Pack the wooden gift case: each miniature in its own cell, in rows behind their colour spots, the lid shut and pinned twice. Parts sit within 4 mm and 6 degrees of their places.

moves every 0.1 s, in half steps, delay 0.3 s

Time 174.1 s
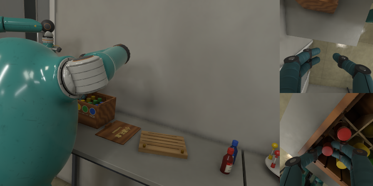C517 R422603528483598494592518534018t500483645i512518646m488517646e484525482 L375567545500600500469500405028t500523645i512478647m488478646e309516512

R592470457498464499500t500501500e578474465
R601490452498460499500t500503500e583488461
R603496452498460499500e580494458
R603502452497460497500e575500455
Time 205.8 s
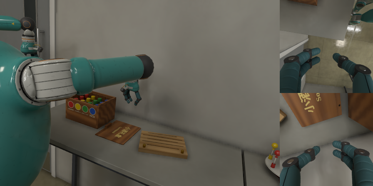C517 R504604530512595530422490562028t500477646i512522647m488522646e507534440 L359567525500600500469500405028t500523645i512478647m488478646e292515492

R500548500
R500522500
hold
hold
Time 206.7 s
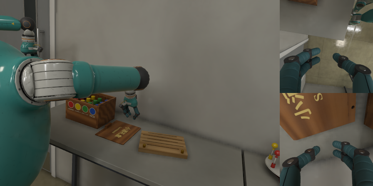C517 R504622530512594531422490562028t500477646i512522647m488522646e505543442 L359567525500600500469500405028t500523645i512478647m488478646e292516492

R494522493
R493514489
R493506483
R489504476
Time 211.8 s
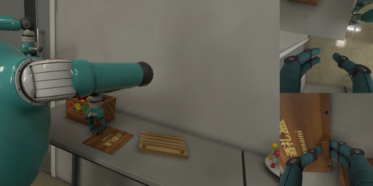C517 R463629486512599510410506543011t500485645i512514647m488513647e508538439 L359567525500600500469500405028t500523645i512478647m488478646e292516492

R500482500
R500462500
R500436500
R500416500e505444488
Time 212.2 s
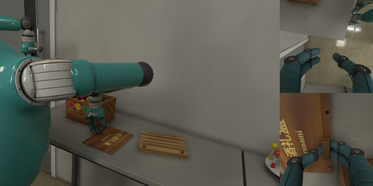C517 R463629486512599510410506543010t500486645i512513646m488513646e508538439 L359567525500600500469500405028t500523645i512478647m488478646e292516492

R498400501e505434486
R498396499e504436482
R498396499498498501500e504442482
R491396498500492500500e500444484
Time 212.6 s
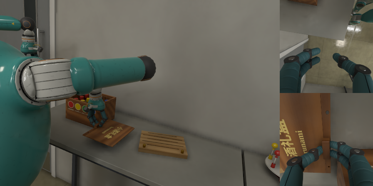C517 R463614486512599510410506543010t500486645i512513646m488513646e510526436 L359567525500600500469500405028t500523645i512478647m488478646e292515492

R475420492499476498500e494458493
R458442489499458498500e488468501
R444470484499446498500e484482510
R437488482501440498500e482492517
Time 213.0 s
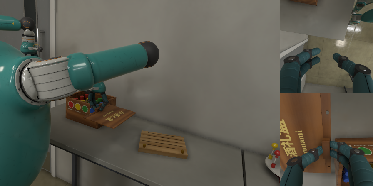C517 R461592485511599511408506539010t500486645i512513646m488513646e510515433 L359567525500600500469500405028t500523645i512478647m488478646e292516492

R435498482501436496500e479498522
R435500482501434496500e477500523
R433500481499434498500e477500523
R435502480499436498500
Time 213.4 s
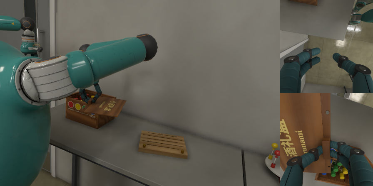C517 R451586482508599515400507505010t500486645i512513646m488513646e508513435 L358567525500600500469500405028t500523645i512478647m488478646e292516492

R435500482501436498500
R436498484501436498500
R435500482501436498500
R437506482501438498500
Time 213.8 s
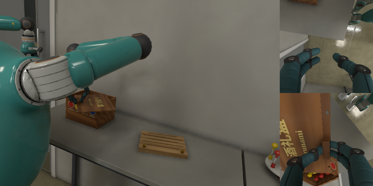C517 R435587478501598518412510453010t500486645i512513646m488513646e501513441 L359567525500600500469500405028t500523645i512478647m488478646e292516492

R444520484501444498500
R455534487501454498500
R473540493499472498500t500527485i500477489e480518518
R489536497
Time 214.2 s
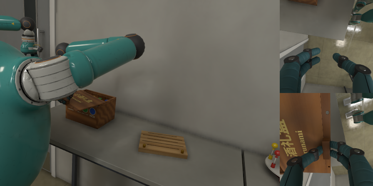C517 R423587475495598518439511421010t500486645i512513646m488513646e496514446 L358567525500600500469500405028t500523645i512478647m488478646e292516492

R498520501
hold
R502498499502500499500
R500498500
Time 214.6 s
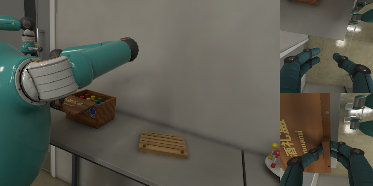C517 R416595473492598516459512410010t500486645i512513646m488513646e492519450 L358567525500600500469500405028t500523645i512478647m488478646e292516492

hold
hold
hold
R506500507495500503500
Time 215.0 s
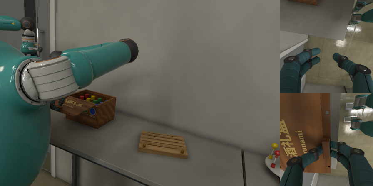C517 R417595473493598517459512410009t500486645i512513646m488513646e492519450 L359567525500600500469500405028t500523645i512478647m488478646e292516492

R512502515491500505500
R513504517491500505500
R508504514
R505502509496498501500
R502502506494498502500
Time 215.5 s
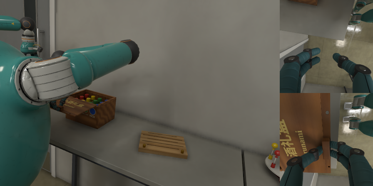C517 R418596475490599512458507409009t500486645i512513646m488513646e494521449 L359567525500600500469500405028t500523645i512478647m488478646e292516492

R504502507
R505500509
R505500509502500499500
R505500509
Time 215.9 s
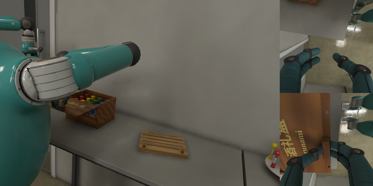C517 R419596477489599509459503409009t500486645i512513646m488513646e494522449 L358567525500600500469500405028t500523645i512478647m488478646e292515492

R504500507
hold
hold
hold
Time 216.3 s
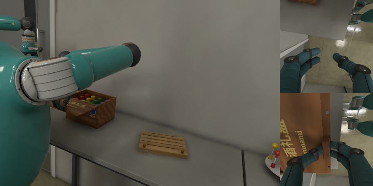C517 R420597479489599509459503409009t500486645i512513646m488513646e495523449 L358567525500600500469500405028t500523645i512478647m488478646e292516492

R506500515
R515500533
R521500546
R525502553502502499500
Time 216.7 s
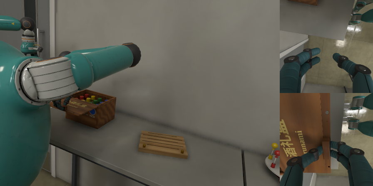C517 R420596479489599509459503409009t500486645i512513646m488513646e495523449 L358567525500600500469500405028t500523645i512478647m488478646e292516492

R530502564
R535500576e493506506
R538498579e488506509
R537498577e486508510
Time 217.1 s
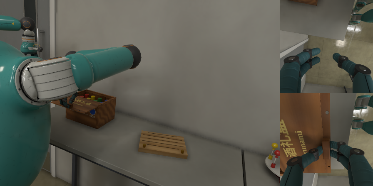C517 R425597490489599509458504409009t500486645i512513646m488513646e495524449 L359567525500600500469500405028t500523645i512478647m488478646e292516492

R532500566
R526500551501500498500
R519500532
R512500522
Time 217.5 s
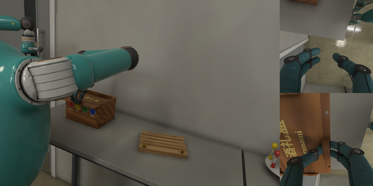C517 R432597506489599509459504409009t500486645i512513646m488513646e493526451 L358567525500600500469500405028t500523645i512478647m488478646e292516492

R508500514
R507500511
R504498507
hold
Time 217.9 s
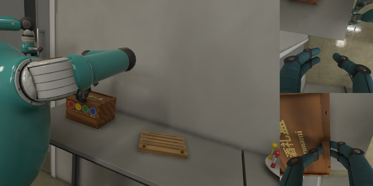C517 R436597513489599509459504409009t500486645i512513646m488513646e490528452 L358567525500600500469500405028t500523645i512478647m488478646e292515492

hold
R500500500500500500500t500521490i500482492m500483493
Rt500507497i500494498m500494498
Rt500499500i500501500m500501500
Rt500498500i500502500m500502500
Rt500497500i500503500m500503500
Rt500496500i500504500m500504500
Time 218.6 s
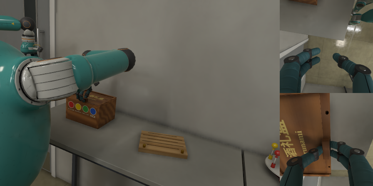C517 R436597514489599509459504409010t500486645i512513646m488513646e490529453 L358567525500600500469500405028t500523645i512478647m488478646e292515492

Rt500495500i500505500m500506500
R500500500m500504500
Rm500503500
hold
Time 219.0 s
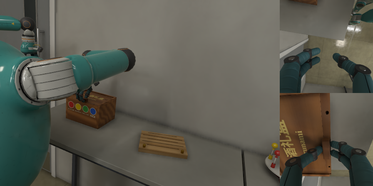C517 R436597514489599509459504409017t500482645i512517647m488517647e490529453 L359567525500600500469500405028t500523645i512478647m488478646e292515492

R500496500 L500500500500498500500t500504500i500495499m500496500
R503482497 L505504503498488501500t500511500i500489499m500489500
R512464492t500503500i500496500m500496500 L512506505498474499500i500489500
R539458477498504501500t500504500i500495500m500495500 L521510507496456499500
